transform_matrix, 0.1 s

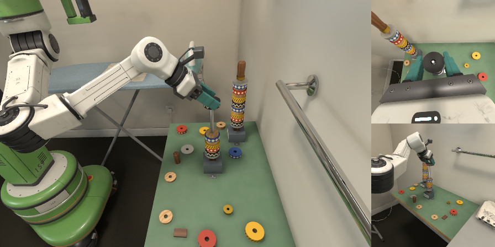R 920 -143 313, 71 13 -70, 18 -98 0, 50. Base. Camera 904 -669 640, -11 78 -62, 99 7 -9
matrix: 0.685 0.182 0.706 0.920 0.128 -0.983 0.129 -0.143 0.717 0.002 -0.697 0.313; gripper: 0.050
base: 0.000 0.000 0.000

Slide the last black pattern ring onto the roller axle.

matrix: 0.684 0.182 0.706 0.920 0.128 -0.983 0.129 -0.143 0.718 0.002 -0.696 0.297; gripper: 0.040
